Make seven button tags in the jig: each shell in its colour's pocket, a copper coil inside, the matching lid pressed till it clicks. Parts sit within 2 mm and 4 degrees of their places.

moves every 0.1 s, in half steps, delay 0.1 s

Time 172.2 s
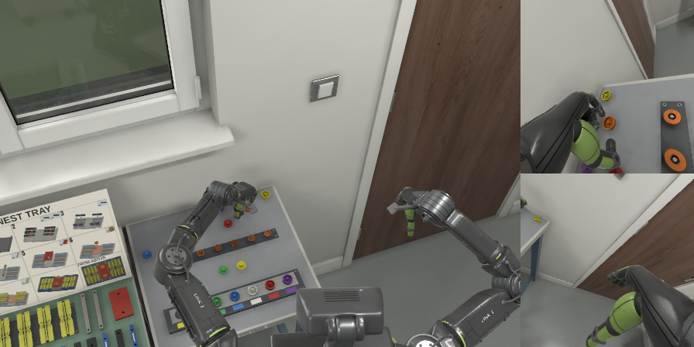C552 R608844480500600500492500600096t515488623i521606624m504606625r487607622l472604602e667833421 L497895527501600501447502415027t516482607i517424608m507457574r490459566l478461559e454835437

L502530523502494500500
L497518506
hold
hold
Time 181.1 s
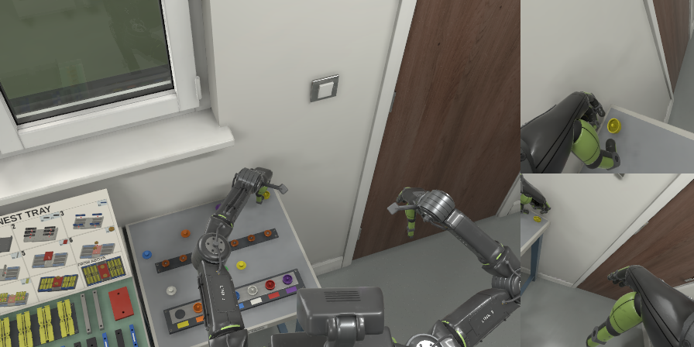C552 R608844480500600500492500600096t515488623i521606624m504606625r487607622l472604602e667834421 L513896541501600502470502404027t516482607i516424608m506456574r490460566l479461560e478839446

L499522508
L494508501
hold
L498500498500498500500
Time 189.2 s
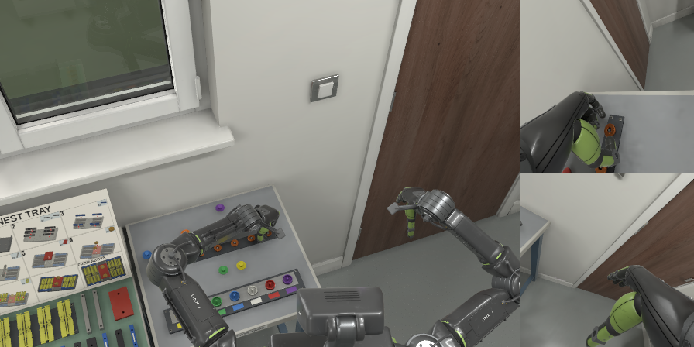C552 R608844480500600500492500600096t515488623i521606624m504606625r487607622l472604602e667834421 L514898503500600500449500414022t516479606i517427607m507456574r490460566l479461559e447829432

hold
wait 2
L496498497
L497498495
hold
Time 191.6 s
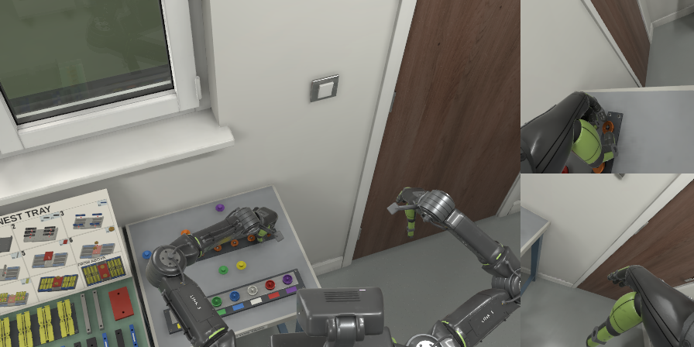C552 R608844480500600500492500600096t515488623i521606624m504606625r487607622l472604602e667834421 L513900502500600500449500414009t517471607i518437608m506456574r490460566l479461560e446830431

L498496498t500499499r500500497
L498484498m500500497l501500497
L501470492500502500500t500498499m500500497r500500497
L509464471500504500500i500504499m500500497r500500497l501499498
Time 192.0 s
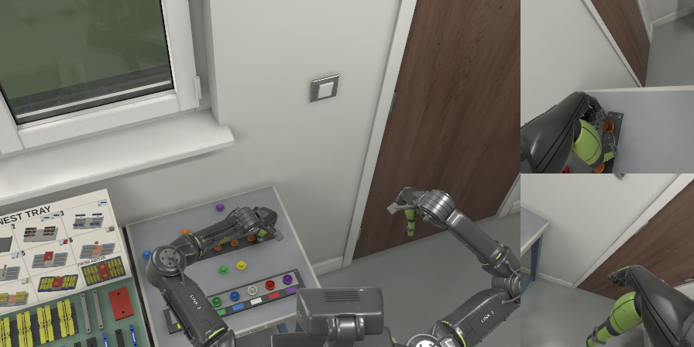C552 R608844480500600500492500600096t515488623i521606624m504606625r487607622l472604602e667834421 L513898502500600500449500414008t518470606i518437607m506456571r490460563l479461557e446829431

L518468444500506500500m500500497l500499498
L525478419500510500500e480476478
L532488402500512500500t500498499m500500498r500499498l500499498e481476478
L535496396500512500500
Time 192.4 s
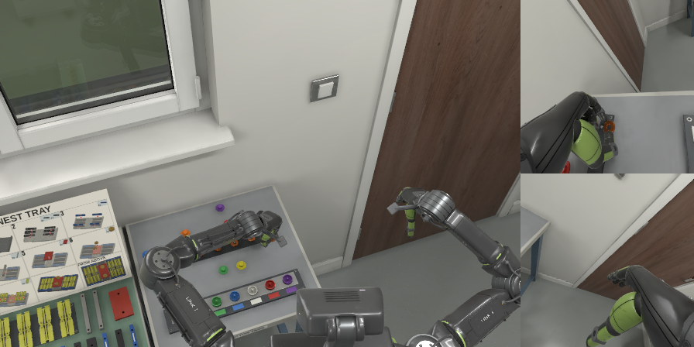C552 R608844480500600500492500600096t515488623i521606624m504606625r487607622l472604602e667834421 L517893489500600500444500417008t518470606i518437608m506456568r490460560l479460555e442824426

L535500396500510500500
L534502400500510500500
L530506410498510500500
L519512436498508500500
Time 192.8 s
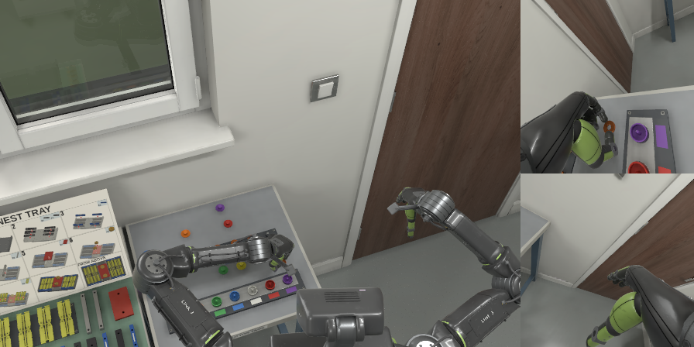C552 R608844480500600500492500600096t515488623i521606624m504606625r487607622l472604602e667834421 L525893467500600501437500422008t518470607i518437608m506456567r490459559l479459553e439824424

L510516465500506500500e503506505
L505510485
hold
L498500498
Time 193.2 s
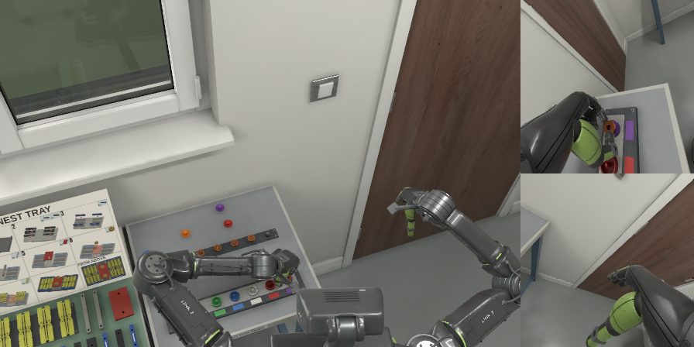C552 R608844480500600500492500600096t515488623i521606624m504606625r487607622l472604602e667833421 L527896460500600500435500424008t518470607i518437608m506456567r490459559l479459553e439825425

hold
hold
L500502502
L499508506
L497508506
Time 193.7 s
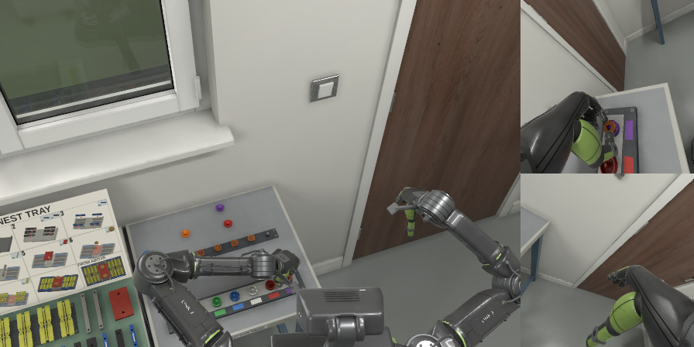C552 R608844480500600500492500600096t515488623i521606624m504606625r487607622l472604602e667833421 L527897460500600500435500424008t518470607i518437608m506456567r490459559l479459553e439825425

L498506502
hold
hold
hold
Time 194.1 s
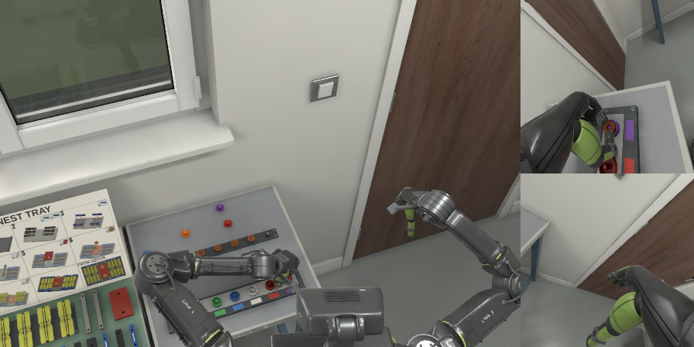C552 R608844480500600500492500600096t515488623i521606624m504606625r487607622l472604602e667833421 L527898461500600500435500424008t518470607i518437608m506456567r490459559l479459553e440827425

Lt500499499i501502499
Lt501500500i500501500
Lt500502500i500498500
L498496500t499505501i499495500
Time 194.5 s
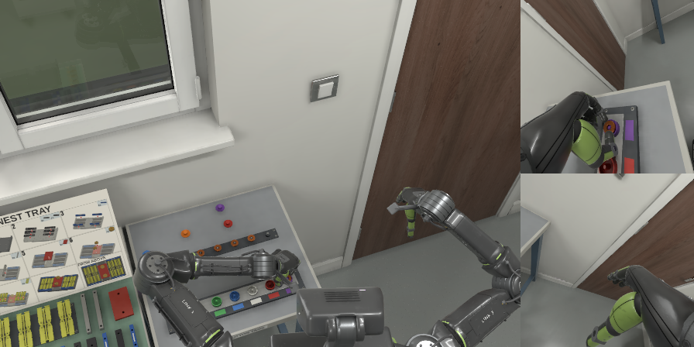C552 R608844480500600500492500600096t515488623i521606624m504606625r487607622l472604602e667833421 L527898461500600500435500424008t518470607i518437608m506456567r490459559l479459553e440827425

L498486502t499508501i499491500m500500502r500500502l500501501
L493476507500498500500t499505500m500500504r500501504l500501504
L477474526500492500500i500497499m500500506r500501504l500501504
L460478552500486498500t500500499r500500504l501501504
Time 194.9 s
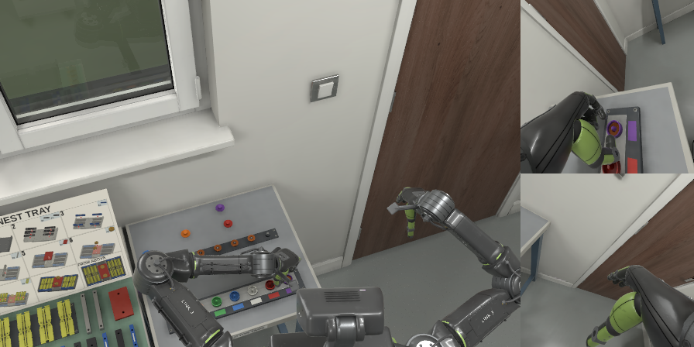C552 R608844480500600500492500600096t515488623i521606624m504606625r487607622l472604602e667833421 L526895463500600500436500423020t517477607i517429608m506456570r490460562l478460556e438824424

L445486571500480498500m500500503r500500502e490494486
L435494582500478500500r500500502e492494488
L434498584500478500500m500500501l500500501
L434500584500478500500r500500501
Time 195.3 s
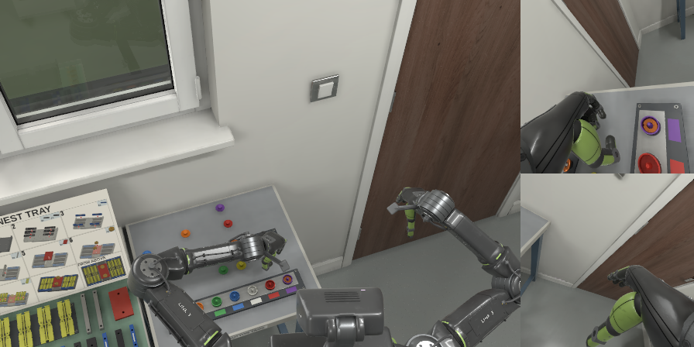C552 R608844480500600500492500600096t515488623i521606624m504606625r487607622l472604602e667834421 L514893479500600500448500415019t517477607i517430607m506457574r490460565l479461559e436824421

L437506580500478500500
L442514573500478500500
L461520548502484500500
L482522521502490500500e505506507
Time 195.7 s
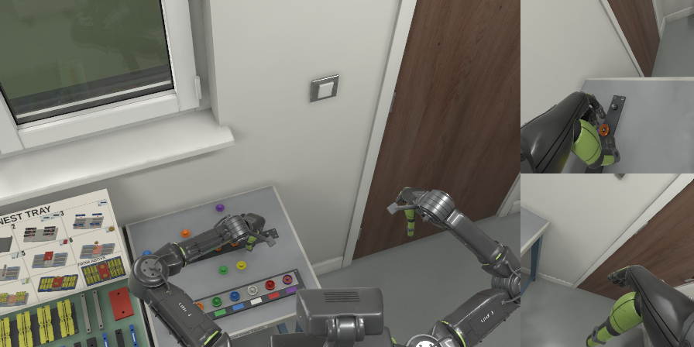C552 R608844480500600500492500600096t515488623i521606624m504606625r487607622l472604602e667834421 L502895495501600499461499408019t517477607i517430607m506456574r490460566l479461559e437826423

L493514505
hold
hold
hold
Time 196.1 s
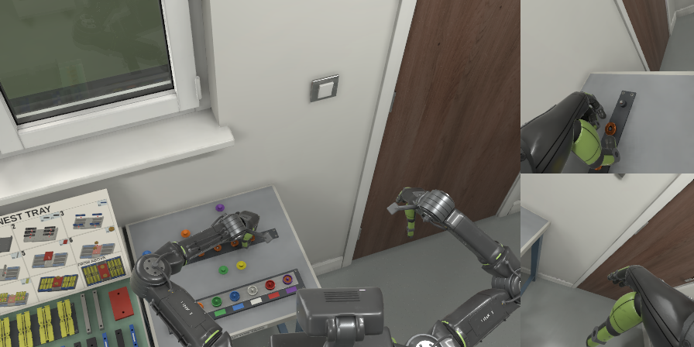C552 R608844480500600500492500600096t515488623i521606624m504606625r487607622l472604602e667834421 L500898498501600500465500406019t517477607i517430607m506456574r490460566l479461559e438827424

L500506500t500495500i500505501
L500512500
L500510498i500505500
L498504498t500498500i501506500
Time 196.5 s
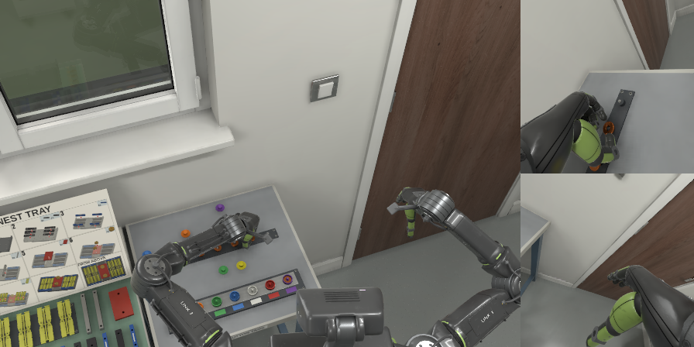C552 R608844480500600500492500600096t515488623i521606624m504606625r487607622l472604602e667834421 L500900498501600500465500406013t517473607i517434608m506456574r490460566l479461559e438829424

Lt500498500i501506500
Li501505500
Lt500501499i500501499
Lt500498498i500503498m500500498r500500498l500500498
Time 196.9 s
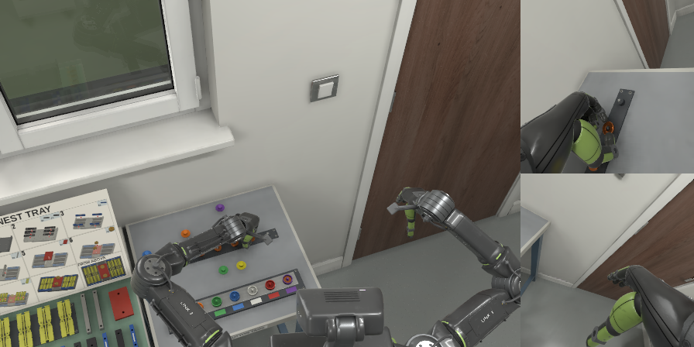C552 R608844480500600500492500600096t515488623i521606624m504606625r487607622l472604602e667834421 L500900498501600500465500406010t517472607i518438609m506456574r490460566l479461559e438829424

Lm500500497r500500497
L500496498t501496499m500500497l501500497
L500484498500502500500t501498499m500500497r500500497
L501472494500506500500m500500497l501499498
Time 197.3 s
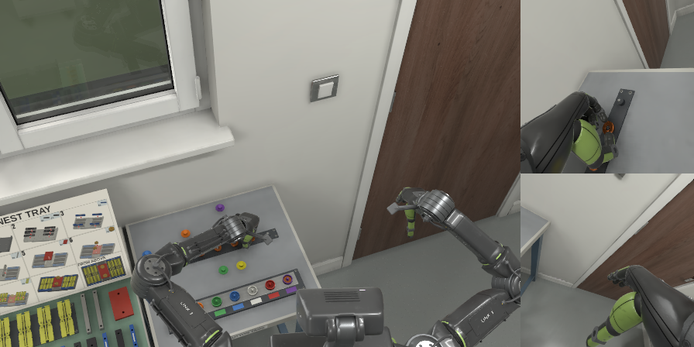C552 R608844480500600500492500600096t515488623i521606624m504606625r487607622l472604602e667834421 L500899498501600500464500407009t517471606i518438608m506456570r490460562l479461557e438828424

L509466473500512500500r500499498
L518468446500520500500l500499499
L527476419500528500500e475486469
L532488402500532500500e473490467
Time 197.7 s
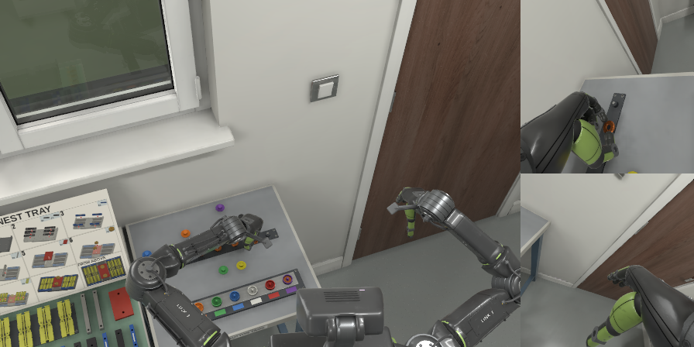C552 R608844480500600500492500600096t515488623i521606624m504606625r487607622l472604602e667834421 L503893487500600500451500413009t518471606i518438608m506456568r491459561l479460555e434825419

L535496394500534500500e477498470
L537500395500536500500e479500472
L534502398500534500500e484502477
L530506410498530500500e487504483
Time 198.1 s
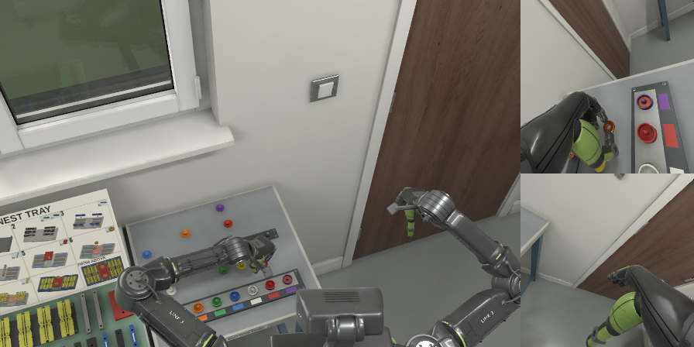C552 R608844480500600500492500600096t515488623i521606624m504606625r487607622l472604602e667834421 L510893468500600501433501426009t518471606i518438608m506456568r491459561l479460555e430825414

L521514437498522500500m500500499
L510516465498514500500i501504498r499499499l500500499
L505510485
Lt499499500i500503499
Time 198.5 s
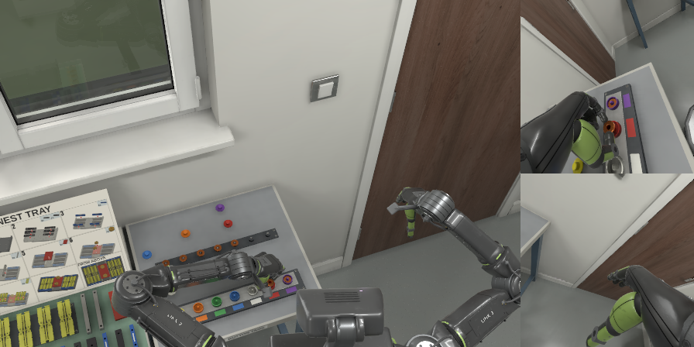C552 R608844480500600500492500600096t515488623i521606624m504606625r487607622l472604602e667834421 L514896456500600500423500436009t518471606i518438608m506456567r490459560l479460554e428827412

L500500498i500503499
Lt499499499
Ll500500501
L498502502
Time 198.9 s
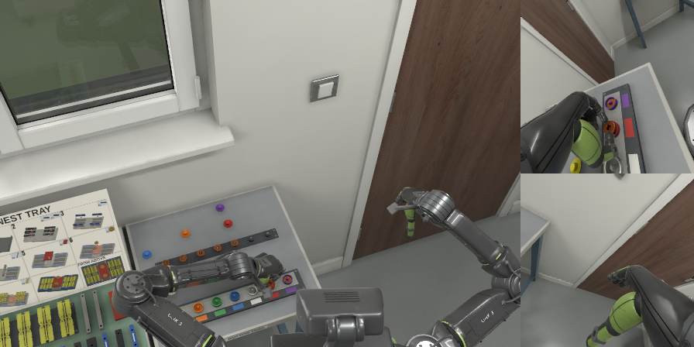C552 R608844480500600500492500600096t515488623i521606624m504606625r487607622l472604602e667834421 L514896456500600500423500436009t517471607i518438608m506456567r490458560l478460554e428827412

L497508504
L500508502
L500506500
hold
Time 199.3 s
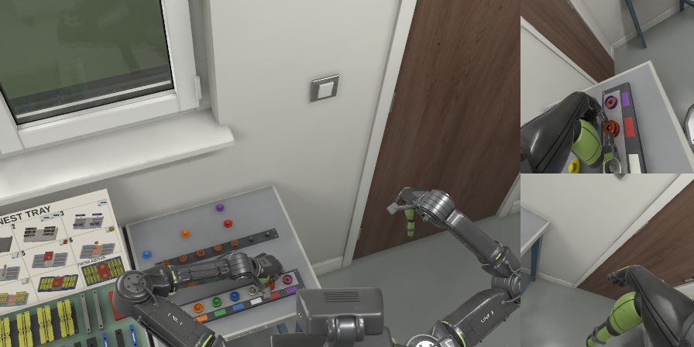C552 R608844480500600500492500600096t515488623i521606624m504606625r487607622l472604602e667834421 L514898457500600500423500436009t517471606i518438608m506456567r490458560l478459555e428828412

hold
hold
L498498498500502500500i500501499
Lt500500501i500501500
Lt500502500i500498500
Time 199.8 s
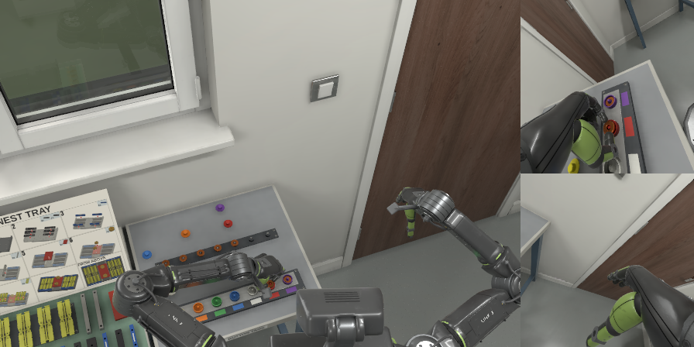C552 R608844480500600500492500600096t515488623i521606624m504606625r487607622l472604602e667834421 L514898457500600500422500437009t517471607i518438608m506456567r490458560l478459555e428828412

L500494500t500505501i500496500
L498484500t499507501i499491500m500500502r500501502l500500501
L495476505502498500500t500504500m500500504r500500502l500500502
L477476526500492500500t500501499m500500505r500500503
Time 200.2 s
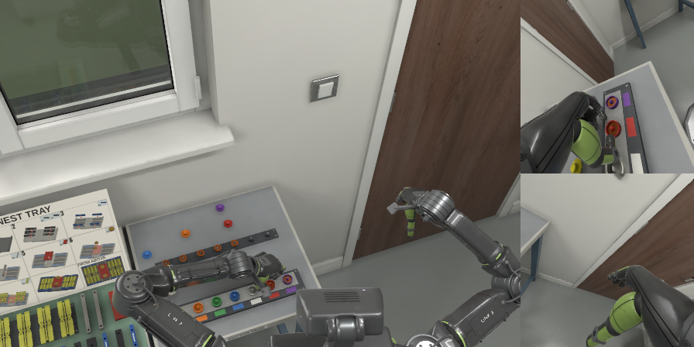C552 R608844480500600500492500600096t515488623i521606624m504606625r487607622l472604602e667834421 L514896458500600500423500437019t517478607i517431608m506457569r490459561l478460556e428827412

L458480552500484500500m500500504r500500502l500500502
L445486571500480500500m500500503r500500502e494496491
L437492582500478500500r500500502l501500501e502496500
L434498586500478500500e503500505
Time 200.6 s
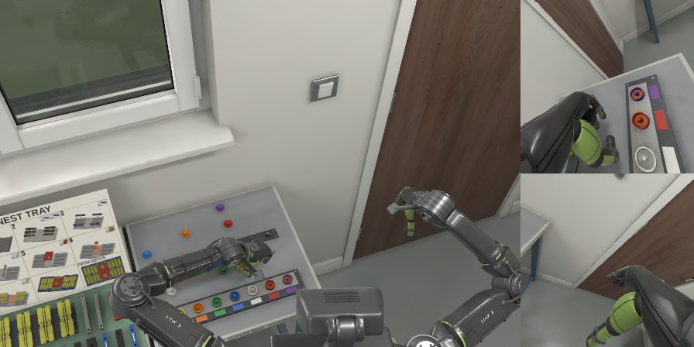C552 R608844480500600500492500600096t515488623i521606624m504606625r487607622l472604602e667834421 L502893472500600500432500426019t517477606i517429608m506457574r490459564l478460558e427826410

L436500584502478500500e505506509
L437506580502478500500r500501501l500501501e509508516
L442514573500478500500
L461522548500484500500r500501501
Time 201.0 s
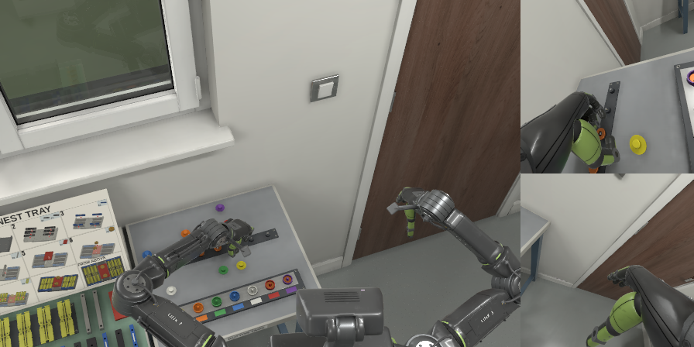C552 R608844480500600500492500600096t515488623i521606624m504606625r487607622l472604602e667834421 L489895490500600499445500416019t517477606i517429608m506457574r490459565l478460559e429828413

L482522523502490500500
L495512507l501500501
L498502500
hold
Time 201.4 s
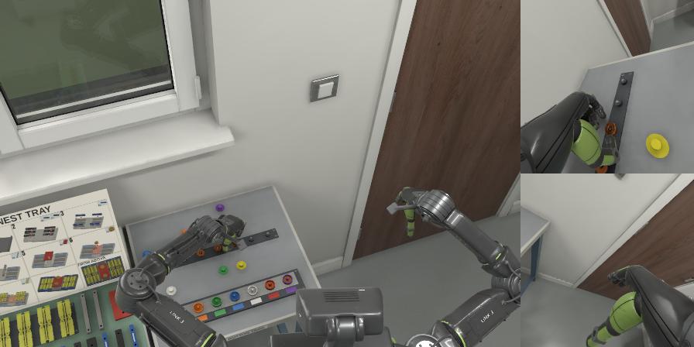C552 R608844480500600500492500600096t515488623i521606624m504606625r487607622l472604602e667834421 L487898493500600500449500414019t517477606i517429608m506457574r490460566l479461560e429829414

hold
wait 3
L502496498
hold
hold
